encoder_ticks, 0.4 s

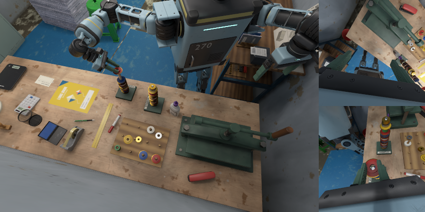R joints 98 133 -90 104 -47 102 -100, 87 -549 276, 17 69 -71, 97 -23 1, 28. L joints 120 14 -75 74 -71 116 -112, 427 61 496, 0 0 -100, 0 -100 0, 110. Torso joints 521. Base. Camera 694 -418 985, -42 7 -91, 20 98 -1
3166,3557,1023,3228,1518,3205,907,28,3419,2205,1199,2895,1239,3363,776,110,521,0,0,2048

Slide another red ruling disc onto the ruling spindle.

3169,3557,999,3224,1508,3193,891,20,3419,2205,1199,2895,1239,3363,776,110,521,0,0,2048
